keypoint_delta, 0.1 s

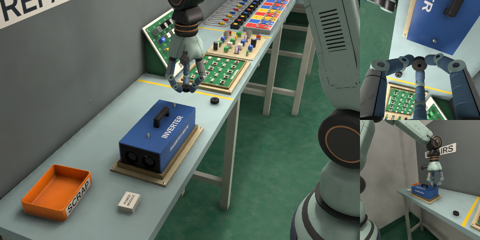R 17 485 917, 1 100 0, -84 1 55, 22, tips 0 -20 146, 16 9 146, -16 9 146. Base. Camera 613, 0 54 84, 100 0 0

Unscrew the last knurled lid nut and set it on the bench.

R533511531487500507512500491t500512495i485492491m515490491 B500500500
